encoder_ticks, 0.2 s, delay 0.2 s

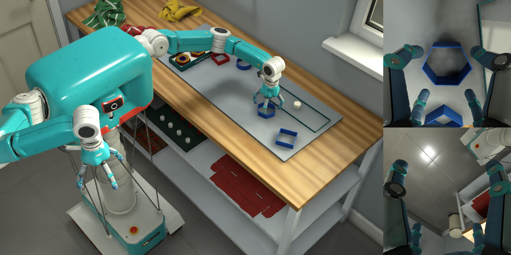R joints 108 66 -70 96 -64 105 148, 431 -241 387, 0 0 -100, 0 100 0, 126, tips 0 -73 123, 72 0 123, 0 72 123, -72 0 123. L joints 15 71 -6 84 -109 96 118, 393 594 61, -1 0 -100, -46 89 0, 87, tips 0 50 123, 50 0 123, 0 -50 123, -50 0 123. Torso joints 416. Base. Camera 1206 -560 1459, -50 44 -75, 67 74 -2
3280,2803,1246,3143,1324,3248,3730,126,0,-73,123,72,0,123,0,72,123,-72,0,123,2219,2852,1985,3009,806,3139,3396,87,0,50,123,50,0,123,0,-50,123,-50,0,123,416,0,0,2048

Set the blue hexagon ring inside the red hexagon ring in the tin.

3280,2803,1246,3143,1324,3248,3730,126,0,-73,123,72,0,123,0,72,123,-72,0,123,2213,2846,1983,3009,801,3129,3397,87,0,50,123,50,0,123,0,-51,123,-51,0,123,416,0,0,2048
